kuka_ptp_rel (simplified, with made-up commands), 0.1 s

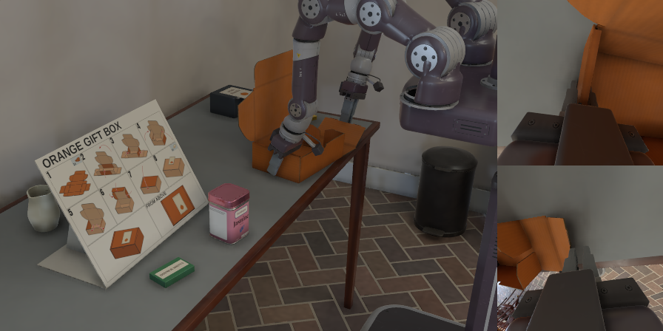R joints 23 42 47 75 48 24 -61, 426 -274 831, 11 28 -95, -11 -95 -29, 14. L joints -9 62 18 99 1 -22 0, 480 120 801, 38 -5 -92, -15 -99 0, 14. Torso joints 786. Base. Camera -267 1573 1579, 45 -78 -43, -87 -50 0

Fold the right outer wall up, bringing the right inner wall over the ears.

R: PTP_REL {A1 0.80, A2 0.62, A3 0.70, A4 -1.47, A5 2.40, A6 3.92, A7 -2.51}
R: GRIP(15.5)
L: PTP_REL {A1 -0.09, A2 -0.05, A3 0.02, A4 0.06, A5 0.16, A6 -0.05, A7 -0.07}
L: GRIP(10.4)
